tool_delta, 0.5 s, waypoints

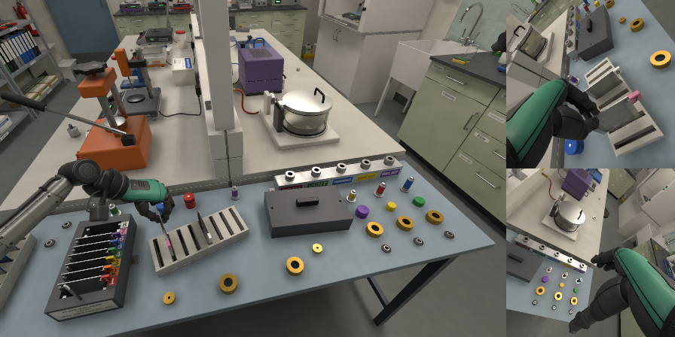R 399 100 358, 0 100 0, -4 0 100, 96, tips 15 -12 123, 21 106 124, 4 106 125, -13 107 122, -28 104 102. L -241 509 387, -1 100 1, -87 0 -48, 0, tips 15 -41 124, 23 -53 125, 6 -53 124, -10 -40 63, -21 -39 57. Base. Head -2 41. Camera 648, 0 66 75, 100 0 0

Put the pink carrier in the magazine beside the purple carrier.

R499500500 L482533406501500468500t502482492i498510496m499507496r500499494l500499496 B500500500
